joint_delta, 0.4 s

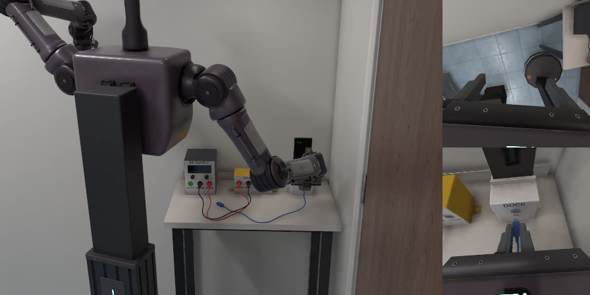R joints 6 28 7 68 -41 -21 18, 589 -381 60, 67 21 -71, 30 -95 0, 12. L joints 5 138 -4 116 -66 43 122, 374 414 452, 0 0 -100, 0 -100 0, 110. Torso joints 866. Base. Camera -1119 -699 874, 87 34 -35, 35 -94 -1

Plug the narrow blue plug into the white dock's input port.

R526497489478503495496489 L498500501499500500500500
